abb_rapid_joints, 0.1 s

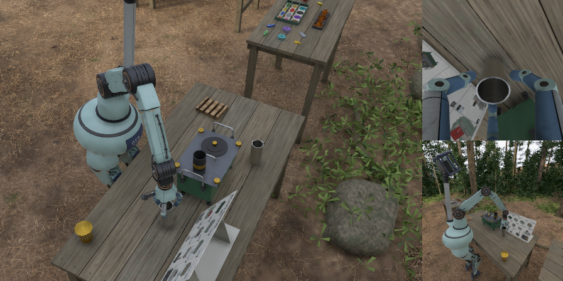R joints 35 41 98 7 35 -150, 413 -304 130, 0 -1 -100, -35 94 -1, 70, tips 0 -42 146, 38 22 147, -38 22 147. Torso joints 287. Base. Camera 953 -1168 1575, -27 65 -71, 90 42 5
MoveAbsJ [34.8,41.1,97.9,6.6,35.1,-150.2], vmax, fine, tool0;
g_MoveTo 69.7;
Set_thumb [0.0,-41.6,146.4];
Set_index [37.6,21.5,146.6];
Set_middle [-37.7,21.7,146.7];
Set_torso [287.2];
Set_base [0.0,0.0,0.0];

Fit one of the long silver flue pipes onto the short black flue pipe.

g_MoveTo 61.7;
Set_thumb [0.0,-36.6,146.4];
Set_index [33.6,19.5,146.6];
Set_middle [-33.7,19.7,146.7];
Set_base [-0.2,0.0,0.0];
